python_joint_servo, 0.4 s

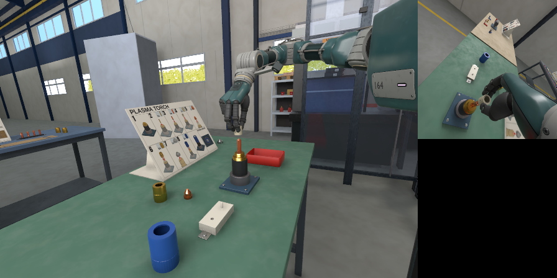R joints 108 59 -112 124 94 -43 0, 442 -82 1058, 0 0 -100, 45 89 0, 18, tips 15 31 124, 23 63 125, 6 65 125, -10 42 56, -22 41 51. Torso joints 758. Base. Camera 395 530 1176, 22 -94 -24, -97 -21 -6
arm.servo_j([1.885, 1.038, -1.951, 2.168, 1.638, -0.753, -0.005])
arm.gripper.move(0.018)
arm.move_thumb(0.015, 0.031, 0.124)
arm.move_index(0.023, 0.063, 0.125)
arm.move_middle(0.006, 0.065, 0.125)
arm.move_ring(-0.010, 0.042, 0.056)
arm.move_little(-0.022, 0.041, 0.051)
torso.move(0.758)
base.move(0.000, 0.000, 0.000)

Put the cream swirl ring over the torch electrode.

arm.servo_j([1.795, 1.037, -1.987, 2.169, 1.508, -0.675, 0.036])
arm.gripper.move(0.003)
arm.move_thumb(0.016, 0.043, 0.120)
arm.move_index(0.022, 0.057, 0.124)
arm.move_middle(0.006, 0.060, 0.123)
arm.move_ring(-0.010, 0.042, 0.057)
arm.move_little(-0.021, 0.041, 0.052)
